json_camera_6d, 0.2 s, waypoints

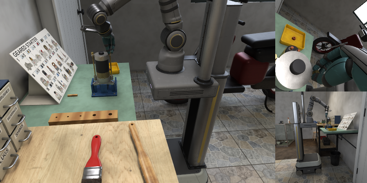R -136 -195 947, 0 85 53, 33 -50 80, 3, tips 13 31 104, 20 47 105, 5 48 105. Base. Camera 1379, 0 -85 -53
{"arm": {"position": [-0.136, -0.195, 0.947], "rotation": [-0.943, -0.174, 0.284, 0.333, -0.498, 0.801], "gripper": 0.003, "thumb": [0.013, 0.031, 0.104], "index": [0.020, 0.047, 0.105], "middle": [0.005, 0.048, 0.105]}, "base": [0.000, 0.000, 0.000]}

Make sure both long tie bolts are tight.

{"arm": {"position": [-0.136, -0.195, 0.948], "rotation": [-0.805, -0.313, 0.505, 0.594, -0.424, 0.684], "gripper": 0.000, "thumb": [0.015, 0.045, 0.099], "index": [0.019, 0.039, 0.103], "middle": [0.005, 0.040, 0.101]}, "base": [0.000, 0.000, 0.000]}
